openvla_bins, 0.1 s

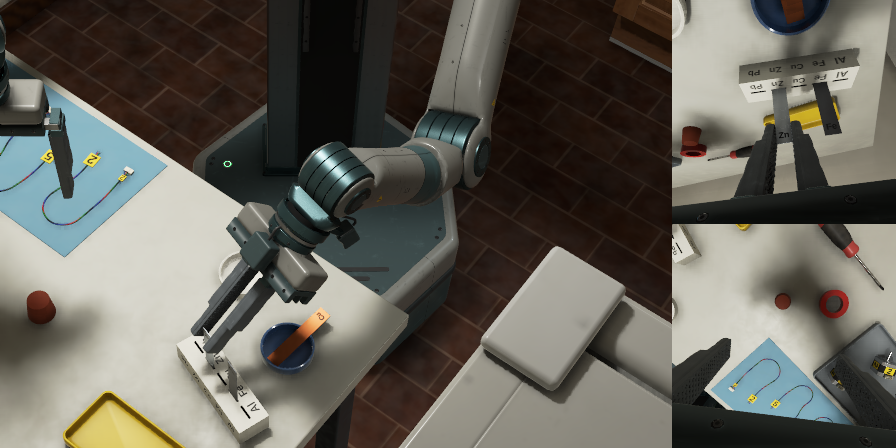R -398 -47 1366, -5 59 81, -100 0 -6, 128. L -157 138 1386, -61 73 30, 58 67 -46, 18. Camera 1309, 5 -59 -81

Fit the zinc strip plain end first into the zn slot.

128 128 128 128 128 128 255 128 128 128 128 128 128 21
